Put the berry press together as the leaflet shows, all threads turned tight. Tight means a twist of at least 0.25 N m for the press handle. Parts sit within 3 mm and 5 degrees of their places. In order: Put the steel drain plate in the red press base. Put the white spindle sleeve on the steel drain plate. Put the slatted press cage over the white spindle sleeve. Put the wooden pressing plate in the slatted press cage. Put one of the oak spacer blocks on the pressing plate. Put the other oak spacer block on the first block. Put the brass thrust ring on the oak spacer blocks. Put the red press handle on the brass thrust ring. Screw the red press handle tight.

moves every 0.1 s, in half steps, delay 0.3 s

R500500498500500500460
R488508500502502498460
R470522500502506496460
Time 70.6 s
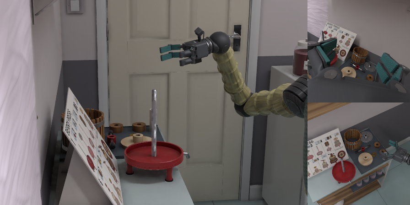C516 R516591708417514447447503585112e608667813

R450538501504508492466
R432550503504510488500
R422558503506514488500
R418562503506516488500
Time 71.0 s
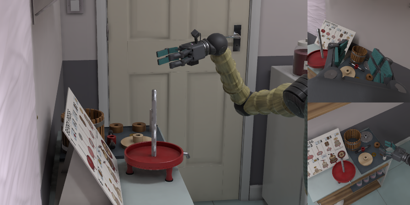C516 R510595708415518450450504586060e607665814

R416564503506514486500
R416564503508514486500
R416564503508516486500
R418562503506516486500
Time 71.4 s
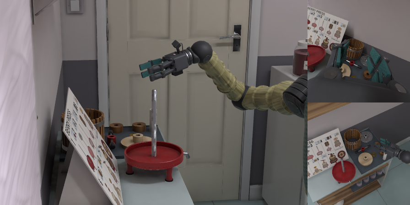C516 R492608709413527459459505591060e603657815

R418562503506514486500
R416562505508514486500
R416562505508516486500
R416562503506516486500
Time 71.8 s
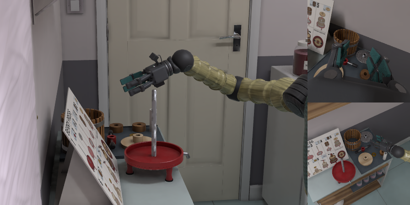C516 R474622710413538470469505595060e594646814

R416562503506516486500
R416562503506514488500
R422556503506514488500
R432550505506512488500
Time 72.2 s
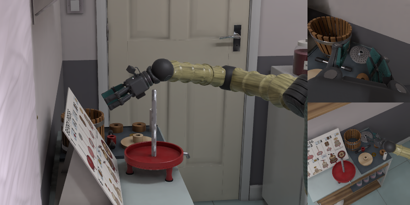C516 R455636712415549482481503598060e582632811

R448538503504510492500
R466526501504508494500
R480514500
hold
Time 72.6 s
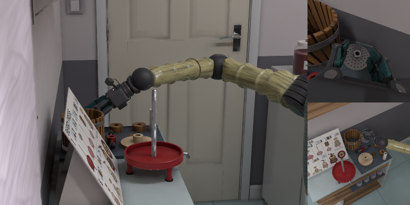C516 R440647713418556491489501599060e571620805

R500498498
hold
hold
hold
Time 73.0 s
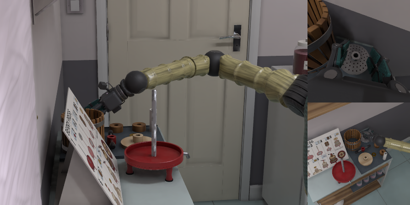C516 R437649713418557493491500600060e568617804

hold
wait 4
R490512498
R478526496
R474536496
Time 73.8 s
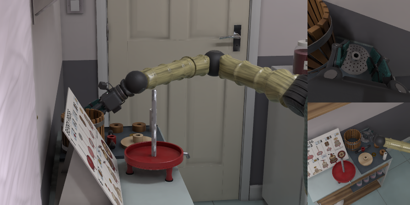C516 R437649713418557493491500600060e568617804

R478536496
R486526498
R490518498
R496508498
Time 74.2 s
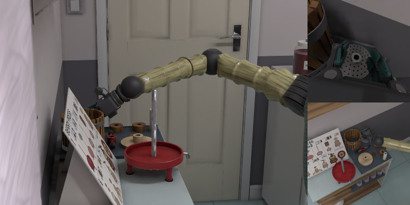C516 R432656712418557493491500600060e564615801

R500502498
hold
R502498498500500500460
R500498498500500500460
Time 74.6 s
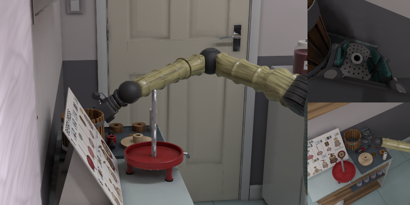C516 R431659712418557493491500600060e563614800

R500498498500500500460
R502500500500500500460
R502500500500500500490
R502500500500500500490
R500500498500500500490
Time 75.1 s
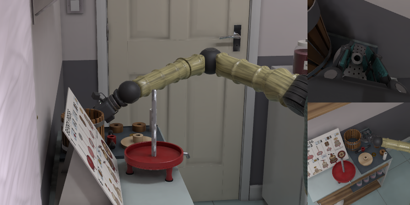C516 R431659712418557493491500600033e563614800

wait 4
R502476500
R506448504
R514420508500498500500
R520404512500496500500
R524396516500496500500
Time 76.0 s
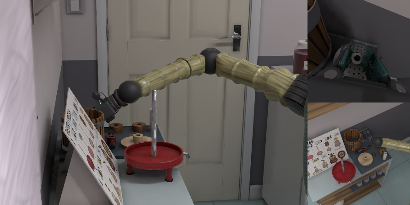C516 R431656712418557493491500600033e564614801

R526396516500496500500
R528396512500494502500
R530396504500494502500
R536398487500494500500
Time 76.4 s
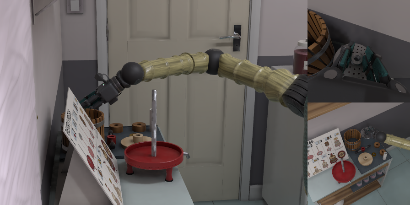C516 R435636715419558490488500599033e569616804

R540402471500494500500
R543414451502494500500
R547424433502494500500
R547436419500494500500
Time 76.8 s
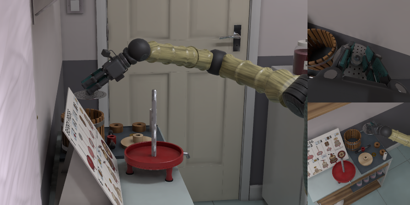C516 R443615715419557486483500599033e570614805

R547446413
R547452411500494500500
R547456411500494500500
R549460411500494500500e478456474
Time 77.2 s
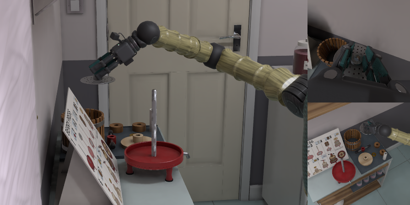C516 R452600701420558483479500598033e566604801

R551464415500494500500
R557474419498494500500
R567476419498494500500
R575480421500494500500
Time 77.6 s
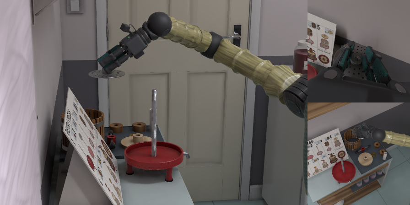C516 R463591681421558480476499597033e561592794

R577486425500494500500
R571496437500494500500
R563500447
R547500461500496500500
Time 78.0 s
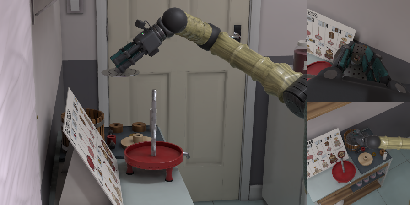C516 R477586664421557477472500596033e558582788

R532500473
R516500490
R506500496
R502498498
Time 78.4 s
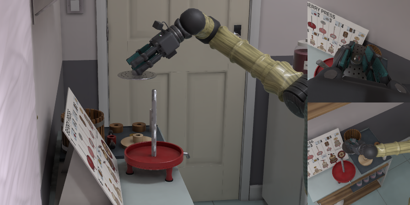C516 R489586654422557475469500595033e557577785

hold
hold
hold
hold
R512500480
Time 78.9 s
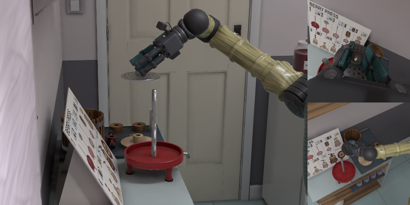C516 R490587653422557475469500595033e557576784

R523500458
R533498437
R537498429
R537502431e477454444
R531506441
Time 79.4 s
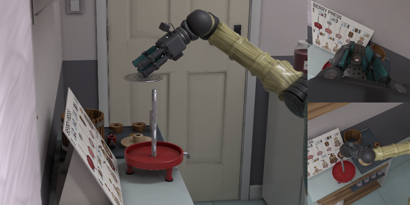C516 R494587646422557475469500595033e555570779

R521512460
R514514478
R506518490500498498500
R502520498
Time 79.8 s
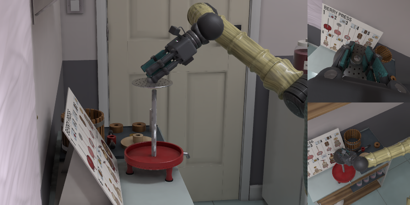C516 R501588633422557475469500595033e551562768

R500520500
R502524500
R502538500
R502558498
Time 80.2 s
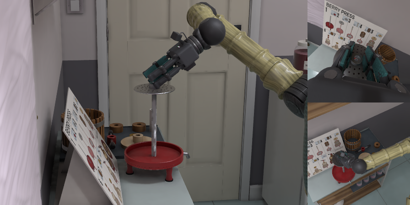C516 R501593632422557474469500595033e550562767

R502574498
R502584498
R502590498
R502590498
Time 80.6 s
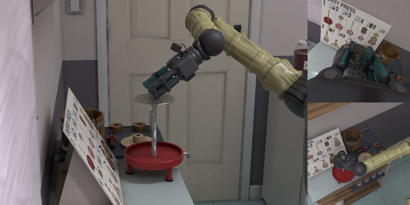C516 R501604632422557474469500595033e547566767

R504590498
R504590498e472536488
R504590498
R504586498
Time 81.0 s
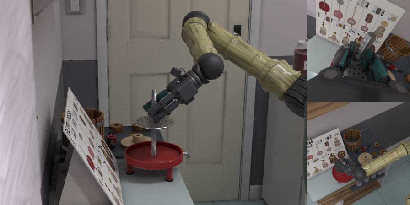C516 R501624632422557474469500595033e542572766

R504570498
R504552498
R504534498
R504522498
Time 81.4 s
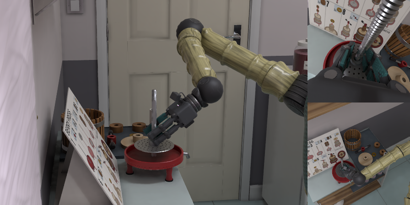C516 R501642632422557475469500595033e537579763

R504510498
hold
hold
R504500498500500498523
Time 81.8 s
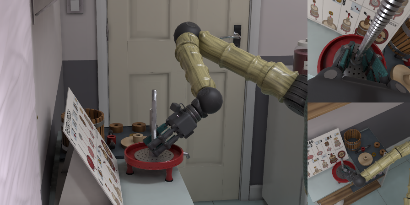C516 R501647632422557474469500595033e535581762

hold
hold
R500498500500500500500
hold
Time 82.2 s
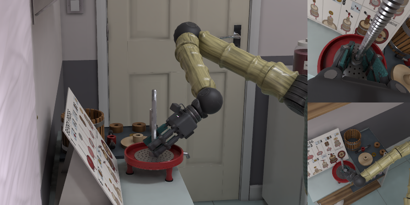C516 R502647632422557474469500595052e535581762

hold
hold
R506476500
R514450504500498500500
R520424508500496500500
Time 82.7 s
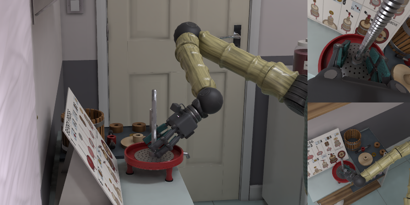C516 R501647632422557474469500595056e535581762

R524410508
R524402508500496500500
R526398508
R526396510500496500500e536476527
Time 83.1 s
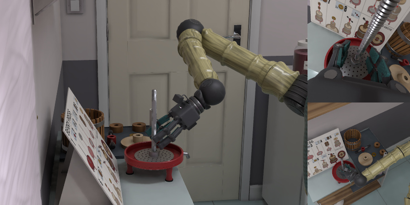C516 R505635634423557473467500594056e541576767

R526398512500496500500e534482529
R522406526500496500500e539496539
R519422544500494502500
R507464570500494500500
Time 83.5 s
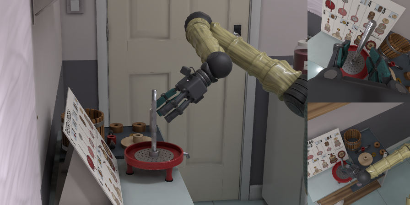C516 R510613636424557471464500593056e549571773

R497504592500496500500
R492530600500496500500
R492538598
R490540596500496500500
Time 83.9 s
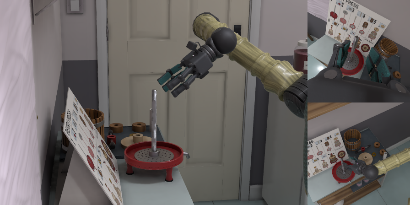C516 R514601648425558468460500592056e559582789

R490540596
R490538598500496500500
R490540596
R490540596502498500500
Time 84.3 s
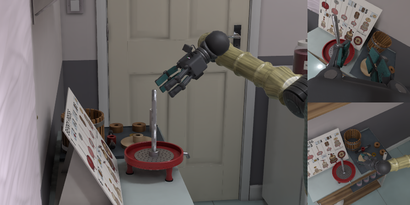C516 R512609669426557465457500590056e572613806

R490540596502498500500
R490538598500496500500e584624509
R490540596e586616505
R492540596502498502500
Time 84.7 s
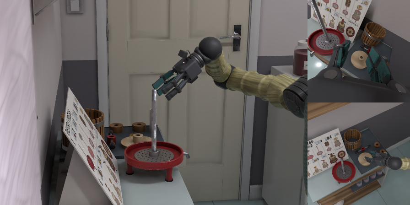C516 R509618691427557463455500589056e589645813

R489538594502498500500
R491534586500498500500
R493530576500498500500
R495522554502498500500
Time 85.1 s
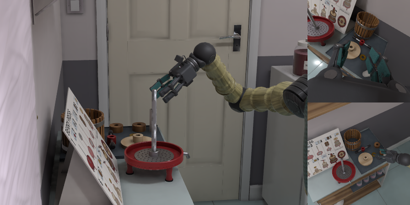C516 R507627712428557461452500588056e607669812

R495512534
R498506514
R500502504
hold
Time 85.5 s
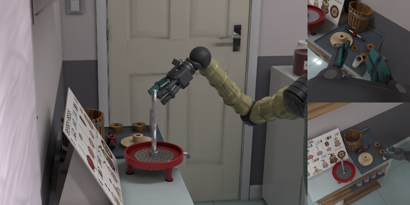C516 R506632727429557459450500587056e616678810

hold
hold
R496524498
R490550496
R488564494e528532490
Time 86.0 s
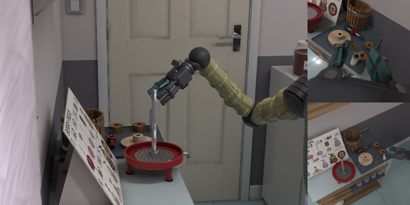C516 R506633728429557459450500587056e617679810

R486566492
R488560490
R490548492
R492534494
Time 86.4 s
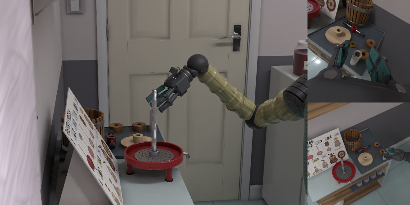C516 R503644727429557459450500587056e622684808

R496526496
R498514498
hold
hold
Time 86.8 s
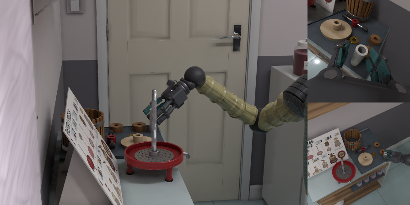C516 R501654726429557459450500587056e625686807

R500498498500500500460
R500498498500500500460
R500498500500500500460
R502498500500500500460
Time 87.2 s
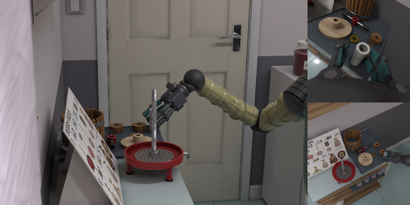C516 R501655726429557459450500587056e625686807

hold
hold
R500500498
hold
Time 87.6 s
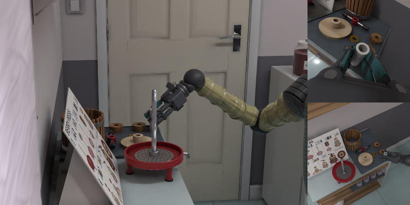C516 R501655726429557459450500587026e625686807

hold
R500474500
R500446496e466480507
R500428472500502500500
R497420448500504500500
R497420428
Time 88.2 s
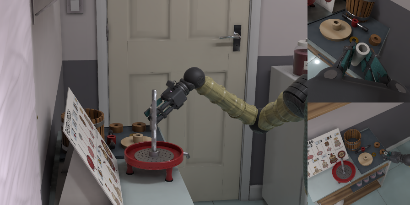C516 R501649725429557459450500587026e622684808

R497422418500502500500
R497424416
R497424416500502500500
R499426416
